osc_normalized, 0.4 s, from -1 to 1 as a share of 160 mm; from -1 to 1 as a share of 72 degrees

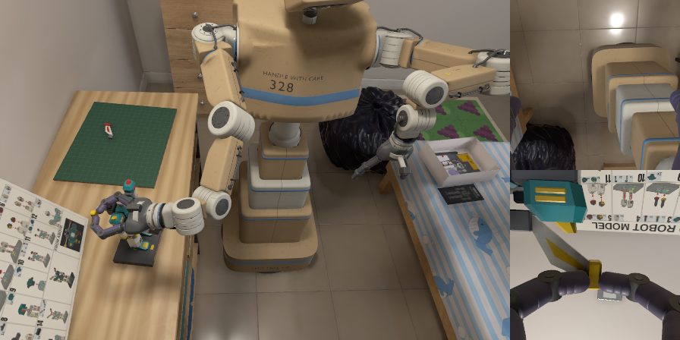R 491 -545 1072, -15 -97 -20, 99 -15 0, 6, tips 0 -12 130, 0 10 131. L 346 222 1026, 0 0 -100, 0 -100 0, 126, tips 0 75 146, 0 -74 147. Base. Camera 906 -231 1784, -61 9 -79, 6 100 7

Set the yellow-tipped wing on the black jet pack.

[-0.003, 0.000, -0.057, 0.000, 0.000, 0.000, 1.00, 0.000, 0.000, 0.000, 0.000, 0.000, 0.000, 0.000, 0.002, 0.000, 0.000, 0.000, 0.000, -1.00, 0.000, 0.000, 0.000, 0.000, 0.000, 0.000, 0.000, 0.000, 0.000]
